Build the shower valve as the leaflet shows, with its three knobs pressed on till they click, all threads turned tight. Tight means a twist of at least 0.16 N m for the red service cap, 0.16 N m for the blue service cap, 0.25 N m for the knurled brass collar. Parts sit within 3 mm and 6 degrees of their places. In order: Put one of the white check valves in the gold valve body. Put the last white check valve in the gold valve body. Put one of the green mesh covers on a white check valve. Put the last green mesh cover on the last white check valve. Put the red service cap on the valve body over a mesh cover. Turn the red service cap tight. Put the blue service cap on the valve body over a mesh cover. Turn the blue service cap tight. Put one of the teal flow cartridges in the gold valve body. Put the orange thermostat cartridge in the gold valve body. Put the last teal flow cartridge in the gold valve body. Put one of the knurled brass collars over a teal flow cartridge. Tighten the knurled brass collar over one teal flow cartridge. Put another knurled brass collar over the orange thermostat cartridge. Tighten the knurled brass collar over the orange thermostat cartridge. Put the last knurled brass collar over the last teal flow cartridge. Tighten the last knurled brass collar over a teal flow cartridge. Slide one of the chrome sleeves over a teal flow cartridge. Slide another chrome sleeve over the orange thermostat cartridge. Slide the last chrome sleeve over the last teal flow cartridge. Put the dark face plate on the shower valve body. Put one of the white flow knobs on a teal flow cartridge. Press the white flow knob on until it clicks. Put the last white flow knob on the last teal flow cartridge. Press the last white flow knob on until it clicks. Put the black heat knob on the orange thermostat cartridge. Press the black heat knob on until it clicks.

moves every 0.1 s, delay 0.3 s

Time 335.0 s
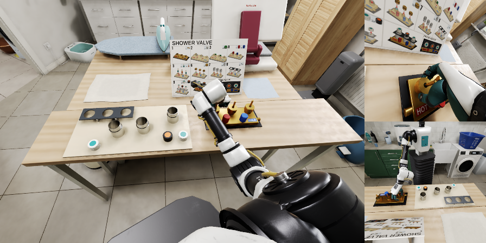C551 R545644385499600501559500581037t513521624i525573625m506574625r490543556l478542551e556623293

R498498500500501499500t502506499i500497499m500497499
Rt500499500i500501500m500501500
R498498499500498500500t500497500i500504500m500504500
R499498499500487500500t502493500i500507500m500506500r500500501l500500501
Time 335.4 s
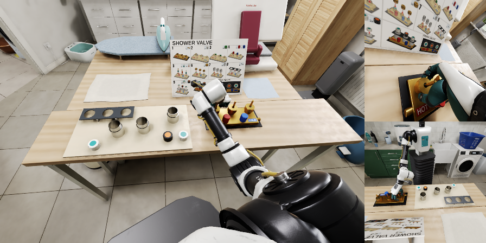C551 R545644386499600501559500581038t513521624i525573625m506574625r490543556l478542551e555623293

R499498499500474500500t503490500i499511500m500511500r500499504l500498504
R500498499500466500500t502493500i499506500m500506500r500497505l500499503
R500496498500466500500t501497500i499502500m500501500r500498506l501498505
R499490498500477500500t501501500r500499503l500500503
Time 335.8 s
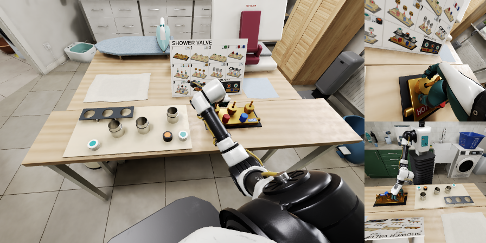C551 R544644386500600500551500586049t513515624i525578625m506579625r490543556l478542551e560623292

R498482499500490500500r500500502l500500503
R493469499500497501500i500499500r500500502l500500502
R487459498500497500500t500496500i500504500m501504500
R474457496500494500500r500500502
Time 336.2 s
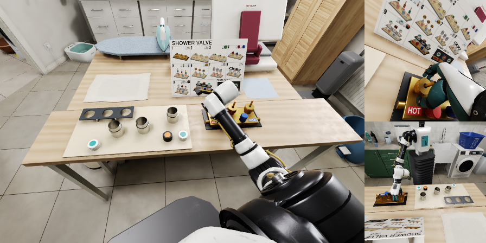C551 R544642386500600500516500599057t515511624i524583625m506582625r490540562l478540556e571618291

R460465494500490500500r500500502l501500501
R448478493500487500500m500501500r500500502
R443489493500486500500
R441496492500486500500l500499501
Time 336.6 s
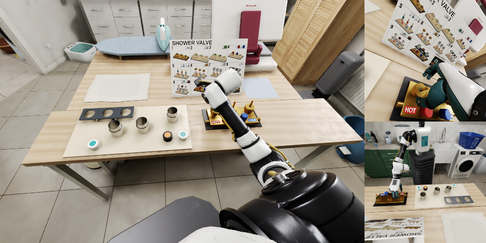C551 R537628385500600500510500600063t515508624i524586625m507586625r490540564l478540558e564618297

R442498492500486500500
R442501492500486500500
R442504492500486500500
R449513493500488500500
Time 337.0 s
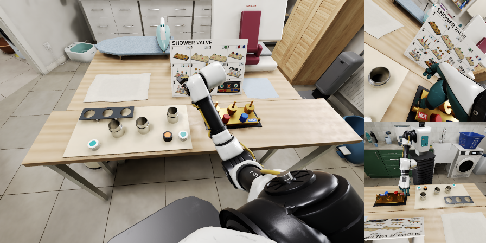C551 R516624382500600500491500600064t515507624i524586625m507586625r490540566l479539559e540622298

R458520494500490500500
R476523496500494500500
R490520497
R498512498
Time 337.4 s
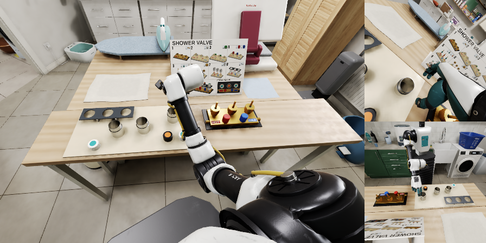C551 R496628380500600500474500597064t515507624i524586625m507586625r490540566l478539560e522623293

hold
hold
hold
R501505497
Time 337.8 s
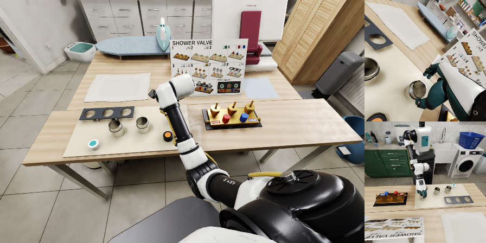C551 R491635379500600500470500596064t515507624i524586625m507586625r490540566l478539560e520624290

R502511496
R502515496
R501513498
R500508498
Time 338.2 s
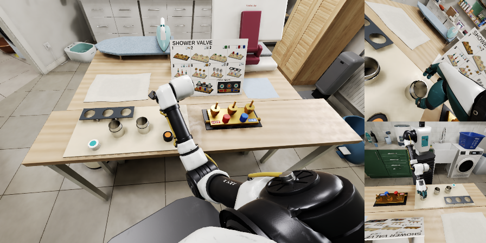C551 R492637379500600500471500596064t515507624i524586625m507586625r490540566l478539560e521625289

hold
R499498499
Rt500507500i500493500m500494500
Rt500513500i500487500m500488500
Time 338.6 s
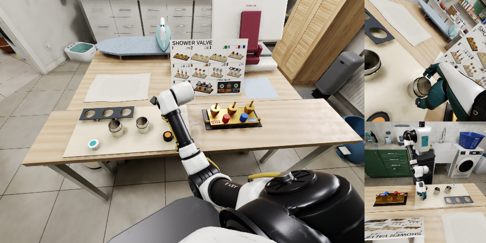C551 R492641378500600500471500596064t515507624i524586625m507586625r490540566l478539560e522626287

Rt500513500i500487500m500488500
Rt500503500i500499500m500499500
Rt501512499i499497500m500497499r500500498l501500498
Rt502522496i499492499m499493497r500500497
Rt502525495i499488498m499489497l501500497
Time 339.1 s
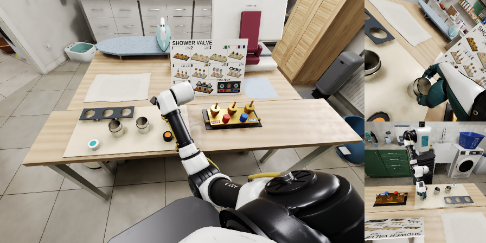C551 R492641378500600500471500596047t515515624i524577625m507577626r490540566l478539560e522626287

Rt502526494i498484497m500486496r500500497l501500497
Ri498484497r500500497
Rr500500497l500500498
Rm500487497r500500497l500500498
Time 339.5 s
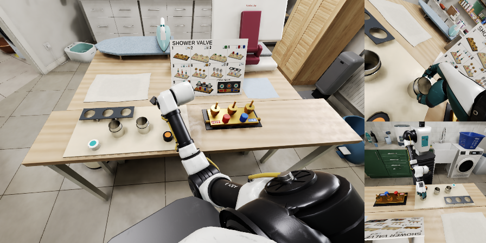C551 R492641378500600500471500596045t515518624i524578625m506578625r490540563l479539557e522626287

hold
R500494499r500501497l500501498
R499486499
R499473500
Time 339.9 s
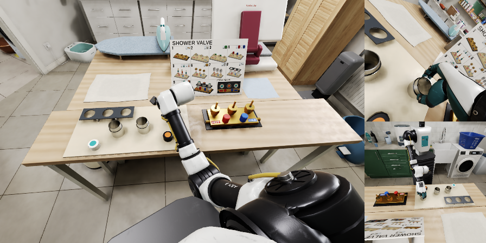C551 R492641378500600500471500596045t515517624i524577625m506577625r490540560l479539554e522626287

R499458499i498486498r499501499l500501499
R505448500500498500500
R513442503500496500500
R526450507500492500500r500501499l500501499
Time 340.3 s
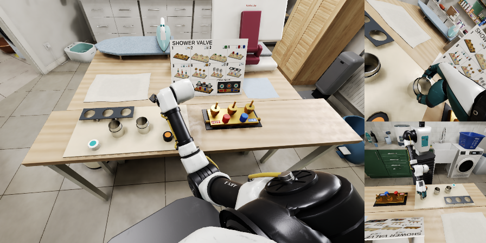C551 R492635379500600500471500596045t515517624i524577625m506577625r490541558l479540553e521624291

R541462512500488500500
R552478515500484500500
R557489517500482500500
R558495517500482501500
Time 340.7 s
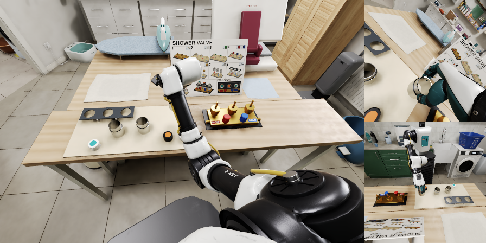C551 R498616381500600500464500593045t515517624i524577626m506577625r490542557l478541552e531618303

R559498517500482501500
R558498515500482501500
R558499513500482500500
R560498510500481500500
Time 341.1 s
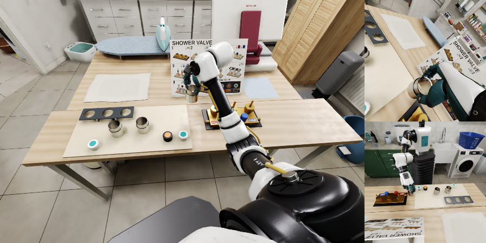C551 R519612387500600500443500582045t515517624i524577626m506577625r490542556l478542551e566607309

R561498507500480501500
R562497502500480501500t501526494r500501499
R561498497500480501500
R560498494500480500500
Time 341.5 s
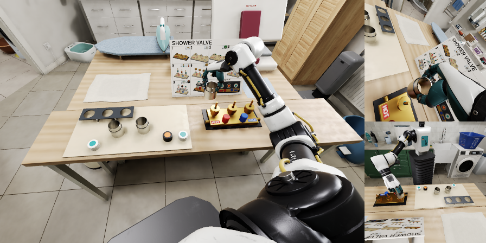C551 R542612393501600500425501566045t515517624i524577626m506577625r490542556l478542551e589589308

R559498492500479500500
R558498492500479500500
R556498492501480500500
R545500493500484500500
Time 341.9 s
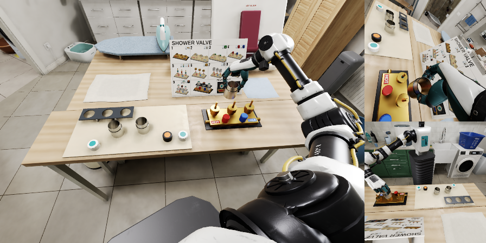C551 R566612393500600500410500544045t514517624i524577626m506577625r490543556l478542551e596577307

R532502493500488499500
R516502494499492499500
R506500496
hold
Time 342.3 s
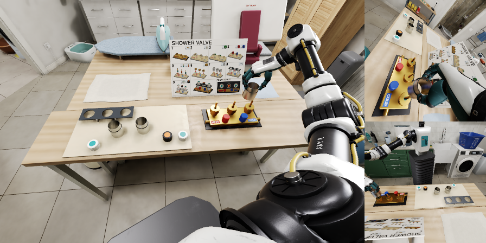C551 R586612391499600500402499521045t514517624i524577626m506577625r490543556l478542551e591575313

hold
R499498497
R499498497
hold
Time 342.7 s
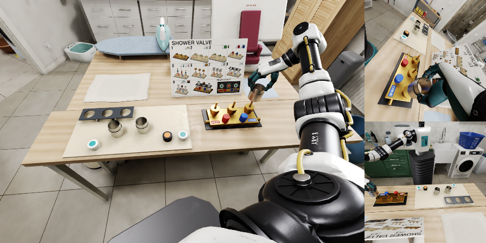C551 R589613390499600500401500516045t514517624i524577626m506577625r490543556l478542551e589574315

R498500496
R498505494
R498512494
R499519495501500500500
R498522497
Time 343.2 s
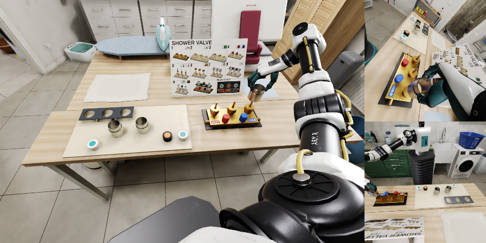C551 R589614390500600500401500516045t514517624i524577626m506577625r490543556l478542551e590575314

R498523497
R498519498
R499514497
R499511498
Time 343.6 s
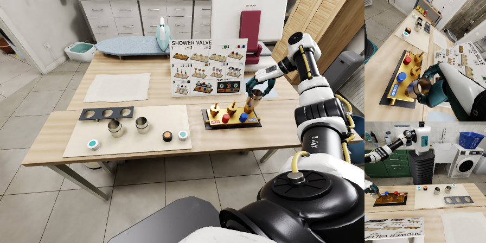C551 R589623389500600500401500516045t514517624i524577626m506577625r490543556l478542551e590578313

R499514497
R499516497
R499517497
R499515498
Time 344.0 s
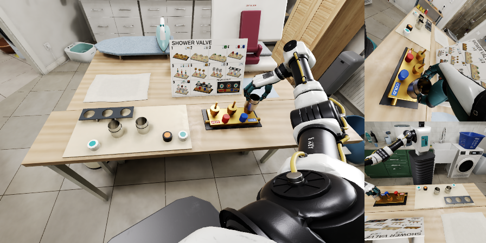C551 R589629389500600500401500516045t514517624i524577626m506577625r490543556l478542551e588580313

R498511498
R499506497
hold
hold
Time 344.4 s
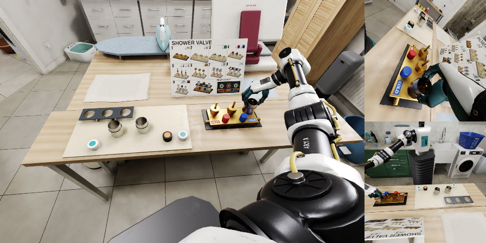C551 R589636389500600500401500516045t514517624i524577626m506577625r490543556l478542551e586582314

hold
hold
Rt501520496i499489498m500491498
R499498498t500507499i500496499m500497499
Rt500499500i500501500m500501500
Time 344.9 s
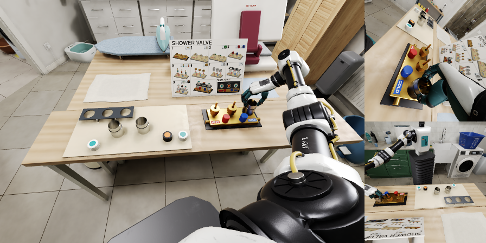C551 R589637389500600500401500516045t514517624i524577626m506577625r490543556l478542551e586582314

R498497498t500497500i500503500m500503500
R498490498t500495500i499505500m500505500
R496482497t501491500i499509500m500509500r500499504l501498502
R487473495t501493500i500506500m500505500r500499503l501497503
R476469492t501498500i500501500m500501500r500498507l500498506
